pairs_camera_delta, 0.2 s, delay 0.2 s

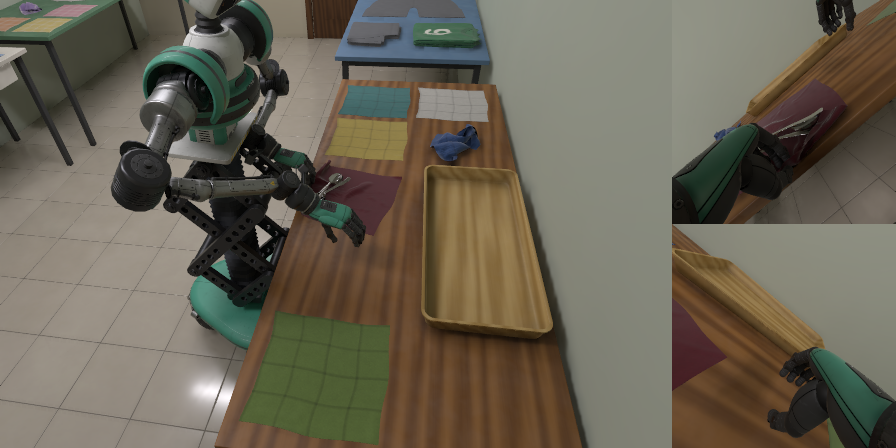R 26 35 1190, 25 75 62, 96 -8 -28, 49, tips 14 15 124, 21 80 125, 4 79 125, -13 80 122, -27 82 109. L -106 -129 1498, 34 76 55, -89 8 44, 3, tips 16 -42 121, 21 -58 124, 4 -62 124, -13 -60 122, -28 -62 109. Base. Camera 1680, -3 -75 -66

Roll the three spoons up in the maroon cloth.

R: position x=+0 y=+0 z=+0 grip=+1 thumb thumb_x=+0 thumb_y=+0 thumb_z=+0 index index_x=+0 index_y=+0 index_z=+0 middle middle_x=+0 middle_y=+0 middle_z=+0 ring ring_x=+0 ring_y=+0 ring_z=+0 little little_x=+0 little_y=+0 little_z=+0 | L: position x=-2 y=+0 z=+1 rotation rx=-0.6 ry=+1.4 rz=-1.6 grip=-3 thumb thumb_x=+0 thumb_y=-5 thumb_z=-1 index index_x=+0 index_y=+4 index_z=-1 middle middle_x=+0 middle_y=+3 middle_z=+0 ring ring_x=+0 ring_y=+2 ring_z=+0 little little_x=+0 little_y=+3 little_z=+0
